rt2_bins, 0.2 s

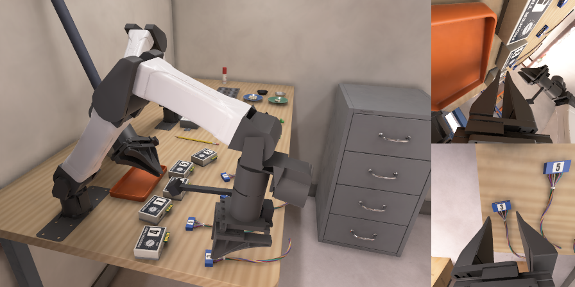R 423 -357 42, -11 -1 -99, -24 97 1, 45. L 211 -153 48, 68 -44 -58, 68 11 72, 11. Camera 526 -765 478, -22 86 -45, 97 25 1

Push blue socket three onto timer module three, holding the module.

0 128 128 128 128 128 128 102 128 128 128 128 128 128 218
